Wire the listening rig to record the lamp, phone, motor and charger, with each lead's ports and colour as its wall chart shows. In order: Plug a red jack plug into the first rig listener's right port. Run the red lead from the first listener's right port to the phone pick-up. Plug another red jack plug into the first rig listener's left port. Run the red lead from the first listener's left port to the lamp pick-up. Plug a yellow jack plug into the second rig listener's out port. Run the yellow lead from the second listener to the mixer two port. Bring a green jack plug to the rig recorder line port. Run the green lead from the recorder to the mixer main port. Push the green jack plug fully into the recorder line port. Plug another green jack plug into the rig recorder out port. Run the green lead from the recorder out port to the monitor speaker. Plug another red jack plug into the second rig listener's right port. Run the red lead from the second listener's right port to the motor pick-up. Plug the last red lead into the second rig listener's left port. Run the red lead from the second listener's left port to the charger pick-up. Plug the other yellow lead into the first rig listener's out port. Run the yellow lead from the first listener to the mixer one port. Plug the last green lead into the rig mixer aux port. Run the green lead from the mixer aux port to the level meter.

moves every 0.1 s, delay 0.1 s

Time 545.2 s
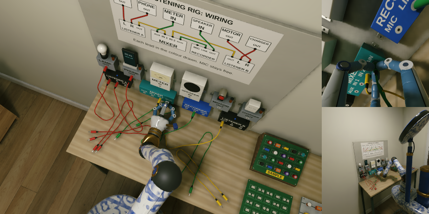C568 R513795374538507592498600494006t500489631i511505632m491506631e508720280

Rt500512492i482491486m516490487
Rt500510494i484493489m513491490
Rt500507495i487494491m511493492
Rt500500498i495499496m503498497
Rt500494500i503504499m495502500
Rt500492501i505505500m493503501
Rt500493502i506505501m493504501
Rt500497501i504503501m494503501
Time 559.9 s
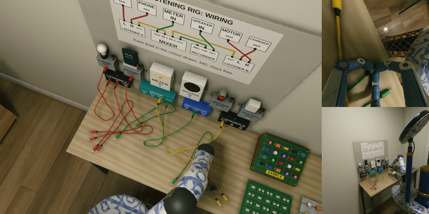C568 R538820275483583447405472487009t500486632i508505630m488507632e517712258

R500491500499499499500t500504497m506495495
R500487501499499499500t500505496i497499499m507494494
R500486501499498499500i497498499
R500484501499497498500t500506496m508493493
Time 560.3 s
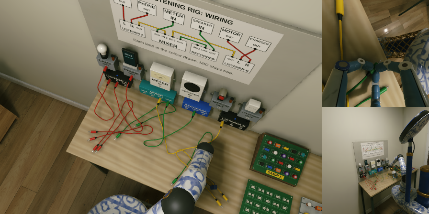C568 R538816275485583446405473485008t500486632i507504630m488507632e515710258

R500482502498496497500
R500480503498495497500
R500479504497494496500
R500476505496493494500m508492492
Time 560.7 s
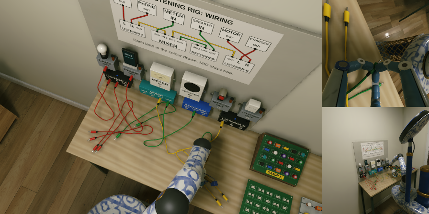C568 R538808276492582443405477479008t500486632i507504630m488507632e511706257

R501473506496491493500
R501470507495489492500t500507495
R501467509494487490500t500508495i496498498m509491491
R501462511493484488500t500509494i495497498m511490490
